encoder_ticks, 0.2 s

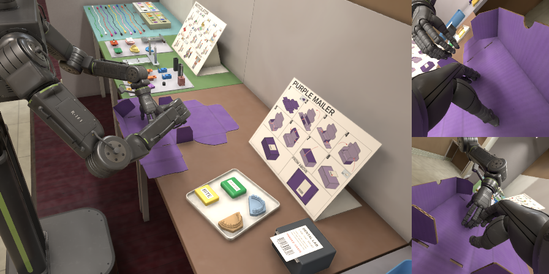R joints 33 37 -46 93 94 -62 -61, 459 -70 81, -2 29 -96, 3 96 29, 29, tips 13 19 104, 18 60 106, 3 61 105, -10 61 102, -23 62 92. L joints 26 28 -48 97 60 -62 -38, 439 43 14, 1 -2 -100, -20 98 -2, 81, tips 12 10 103, 18 -89 104, 4 -90 106, -11 -90 102, -24 -87 86. Torso joints 773. Base. Camera 164 -1087 807, 35 73 -59, 92 -39 6
2422,2464,1523,3107,3115,1339,1355,29,13,19,104,18,60,106,3,61,105,-10,61,102,-23,62,92,2343,2372,1504,3154,2729,1337,1614,81,12,10,103,18,-89,104,4,-90,106,-11,-90,102,-24,-87,86,773,0,0,2048

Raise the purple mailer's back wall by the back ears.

2552,2433,1490,2982,3104,1238,1392,26,13,22,104,18,57,106,3,57,105,-10,57,102,-23,58,92,2347,2367,1498,3143,2723,1330,1617,81,12,10,103,18,-90,104,3,-90,107,-11,-90,102,-23,-88,85,772,0,0,2048
